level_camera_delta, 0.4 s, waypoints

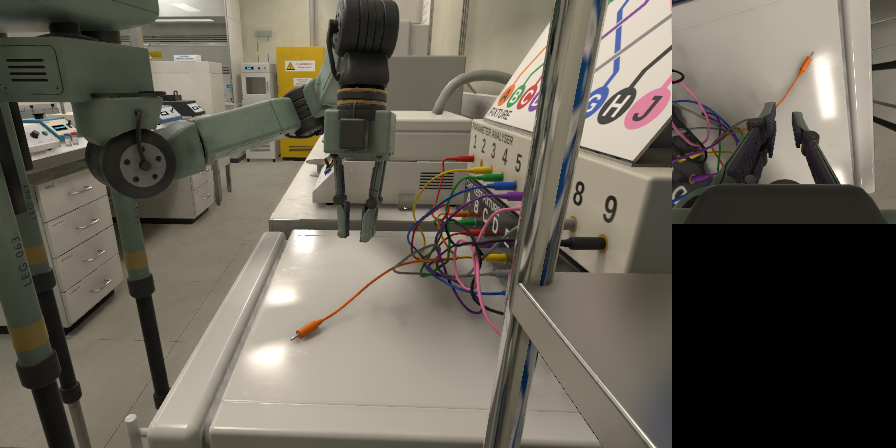R 27 183 514, -4 99 -15, -96 1 27, 20. Base. Camera 309, 0 33 94, 100 0 0

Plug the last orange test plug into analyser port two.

R444544442497558503500 B500500500
